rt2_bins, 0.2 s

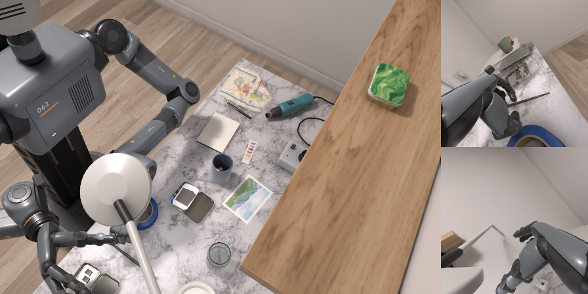R 525 -289 379, 93 36 -9, 37 -88 29, 96, tips 17 -13 122, 29 106 124, 6 107 125, -18 107 121. L 415 -155 43, 3 -11 -99, -29 95 -12, 9, tips 17 -28 108, 26 -64 109, 6 -43 74, -13 -40 67. Camera 752 -339 1062, -22 50 -84, 84 53 9

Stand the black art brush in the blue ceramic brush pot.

0 128 128 128 128 128 128 0 128 128 128 128 128 128 128 128 128 128 128 128 133 111 118 134 105 118 230 128 128 128 128 128 128 128 128 128 128 128 128
